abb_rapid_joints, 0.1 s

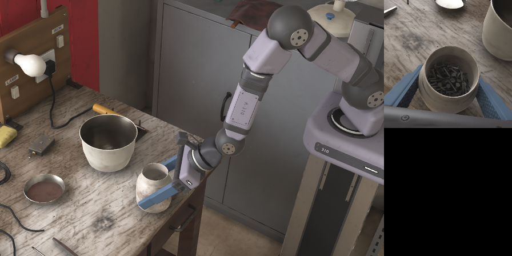R joints 41 46 123 -150 34 -8, 389 -388 42, 29 -62 -72, -90 -43 0, 87. Torso joints 735. Camera 1254 160 1066, -70 -36 -62, -51 85 9
MoveAbsJ [41.1,46.0,123.0,-150.1,33.8,-8.0], vmax, fine, tool0;
g_MoveTo 86.8;
Set_torso [734.9];

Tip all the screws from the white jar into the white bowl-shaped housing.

MoveAbsJ [41.7,40.2,124.1,-146.6,30.5,-8.7], vmax, fine, tool0;
g_MoveTo 76.9;
